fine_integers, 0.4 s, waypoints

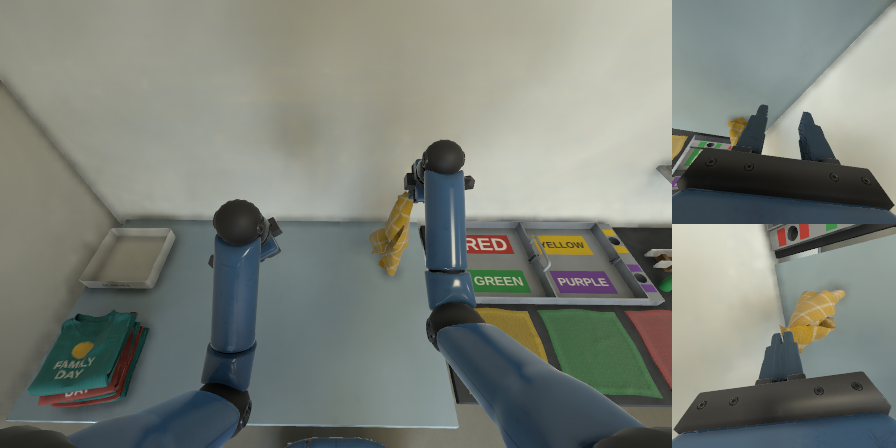R 696 -210 393, 47 0 -88, -88 0 -47, 3. L 538 159 388, 47 0 -88, 77 50 40, 43. Base. Head 0 50. Camera 107 0 969, 64 0 -77, 0 -100 0
69619,-20988,39349,-19503,19458,-4890,283,53789,15852,38797,13575,23350,3341,4265,0,0,0,2,8713

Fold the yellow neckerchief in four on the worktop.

69632,-20991,39930,-19516,19477,-4862,0,53802,15931,39348,13573,23350,3343,4265,11,0,1,2,8727
